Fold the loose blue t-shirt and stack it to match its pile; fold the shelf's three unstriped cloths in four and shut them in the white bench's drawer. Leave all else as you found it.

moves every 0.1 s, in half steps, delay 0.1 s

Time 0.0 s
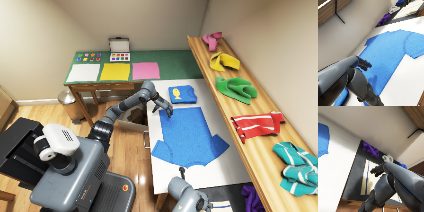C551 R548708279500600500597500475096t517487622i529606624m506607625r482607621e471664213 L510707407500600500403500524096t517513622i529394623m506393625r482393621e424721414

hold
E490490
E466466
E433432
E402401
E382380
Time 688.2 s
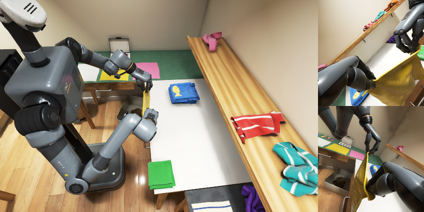C551 R486665361487596526530479593000t512545623i523545623m506557625r487547621e421672292 L483653406514599497402515514000t515462624i524448625m506447627r487453621e415662474

R486530498497492506500 L486522496501496504500
R488528496497494506500 L488520496501496504500
R488526496497494504500 L488518496501498504500
R488522498497494504500 L490516499499498504500
R492516499 L492510499
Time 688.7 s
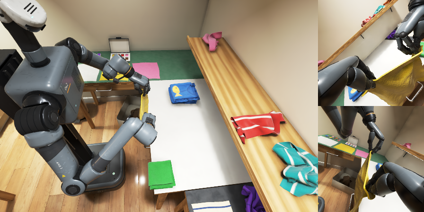C551 R482672360481596523525482595000t512545623i523545623m506557625r487547621e418673291 L480659405511599499401511511000t515462624i524449625m506447627r487453621e412664474

L496504499
hold
hold
hold
hold
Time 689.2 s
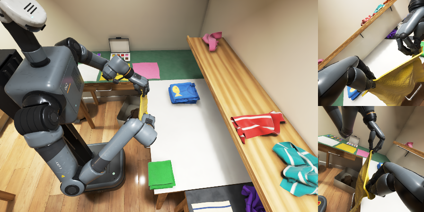C551 R482673360481596522525483595000t512545623i523545623m506557625r487547621e417673291 L479659405511599498401511511000t515462624i524449625m506447627r487453621e412664474

hold
hold
hold
hold
L500500500
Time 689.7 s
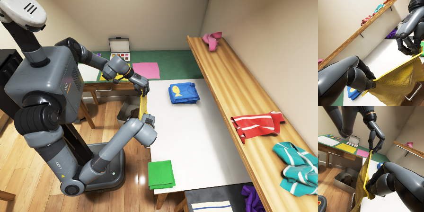C551 R482673360481596522525483595000t512545623i523545623m506557625r487547621e417673291 L480659405511599498401511511000t515462624i524449625m506447627r487453621e412664474

hold
hold
hold
hold
hold
hold
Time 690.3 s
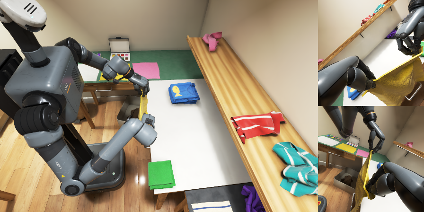C551 R482673360481596522525483595000t512545623i523545623m506557625r487547621e417673291 L480659405511599498401511511000t515462624i524449625m506447627r487453621e412664474

R496498499 L494498499501500504500
R492496499500498500500 L488498498501500508500
L486498498501498510500
R496500497 L486498498503498510500
L488496498502500512500
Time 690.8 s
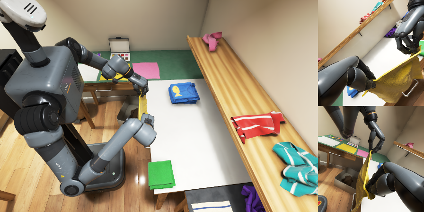C551 R481673360481596522524483596000t512545623i523545623m506557625r487547621e417673291 L477659405505600499401505511000t515462624i524449625m506447627r487453621e414664472

R500502500 L488498498502500512500
R500506500 L492500499502500514500
R500508500 L494500499502500514500
R502510500 L498502500
R502512500 L500508500
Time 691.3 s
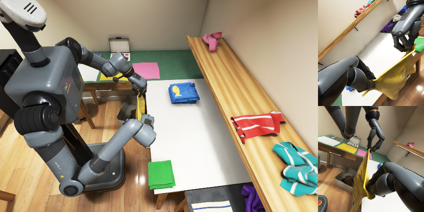C551 R481674359481596522524483596000t512545623i523545623m506557625r487547621e416673291 L474659404493600501401492511000t515462624i524449625m506447627r487453621e417664469

R502514500 L500518502
R502516500e493506507 L502526502500500498500
R502518500 L504532501
R502518500 L506534501500500498500
R504516501 L506530501
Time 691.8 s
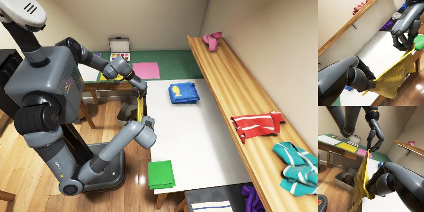C551 R482679359480596522524483596000t512545623i523545623m506557625r487547621e414674292 L475666404493600501401493511000t515462624i524449625m506447627r487453621e413666471

R504514501 L504524501498500498500
R500508500 L504514501
hold
R500500500
hold
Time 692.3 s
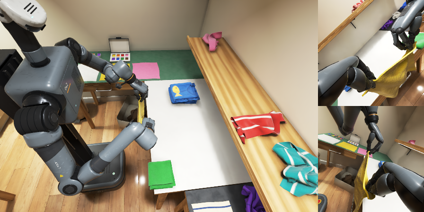C551 R482681360481596522524483596000t512545623i523545623m506557625r487547621e414674292 L476670405495600501401495511000t515462624i524449625m506447627r487453621e410666472

hold
hold
hold
hold
hold
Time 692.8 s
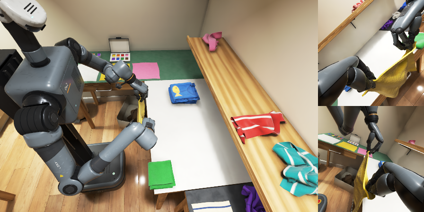C551 R482681360481596522524483596000t512545623i523545623m506557625r487547621e414674292 L476670405495600501401495511000t515462624i524449625m506447627r487453621e410666472

hold
hold
hold
hold
hold
